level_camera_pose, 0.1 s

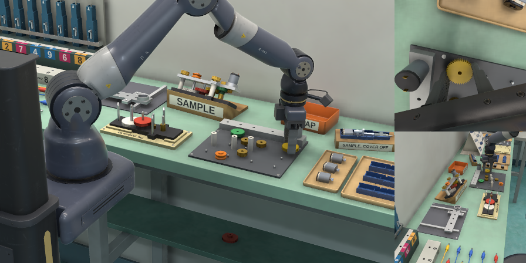R 254 761 1553, 0 100 0, 6 0 -100, 41. Base. Camera 782, 1 42 91, 100 -1 0
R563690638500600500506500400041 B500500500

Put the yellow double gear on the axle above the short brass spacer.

R562688639500600500504500400032
